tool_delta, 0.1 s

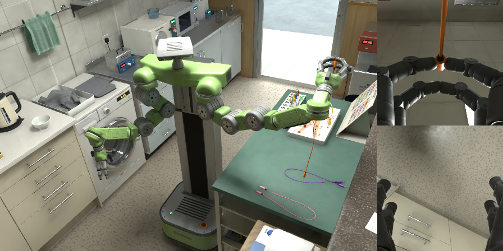R -600 1293 1464, 4 100 0, 2 0 -100, 126, tips 18 -74 147, 18 74 147, -18 74 147, -18 -74 147. L 537 620 1258, 48 -38 79, -85 0 52, 6, tips 18 11 130, 18 -11 130, -18 -5 132, -18 6 132. Base. Camera 2111, -5 57 82, 100 9 0

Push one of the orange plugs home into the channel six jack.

R500500500t500500500i500500500m500500500r500500500 L500500500500500500494t500496497i501507496m500510494r500490494 B500500500
